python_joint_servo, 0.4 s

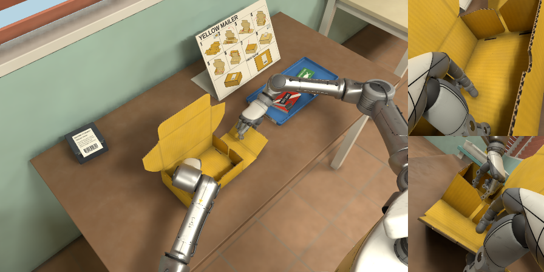R joints 60 62 -58 86 133 -59 -68, 655 -220 817, 1 32 -95, 5 94 32, 19, tips 16 26 122, 17 75 123, 7 47 80, -11 43 71. L joints 53 39 -51 107 54 -67 21, 662 52 799, 1 0 -100, -66 75 -1, 27, tips 14 -21 134, 16 -82 135, 7 -47 80, -11 -44 71. Torso joints 592. Base. Camera 187 486 1901, 43 -43 -79, -71 -70 0
right.servo_j([1.048, 1.083, -1.006, 1.502, 2.318, -1.025, -1.186])
right.gripper.move(0.019)
right.move_thumb(0.016, 0.026, 0.122)
right.move_index(0.017, 0.075, 0.123)
right.move_middle(0.007, 0.047, 0.080)
right.move_ring(-0.011, 0.043, 0.071)
left.servo_j([0.930, 0.675, -0.896, 1.859, 0.947, -1.175, 0.363])
left.gripper.move(0.027)
left.move_thumb(0.014, -0.021, 0.134)
left.move_index(0.016, -0.082, 0.135)
left.move_middle(0.007, -0.047, 0.080)
left.move_ring(-0.011, -0.044, 0.071)
torso.move(0.592)
base.move(0.000, 0.000, 0.000)

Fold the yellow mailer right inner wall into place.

right.servo_j([1.049, 1.076, -0.918, 1.514, 2.443, -1.011, -1.192])
right.gripper.move(0.018)
right.move_index(0.017, 0.074, 0.124)
right.move_ring(-0.010, 0.043, 0.071)
left.servo_j([0.921, 0.669, -0.904, 1.850, 0.941, -1.166, 0.358])
left.move_thumb(0.014, -0.023, 0.134)
left.move_index(0.016, -0.085, 0.136)
left.move_middle(0.007, -0.047, 0.081)
left.move_ring(-0.010, -0.044, 0.071)
base.move(0.000, 0.000, 0.001)
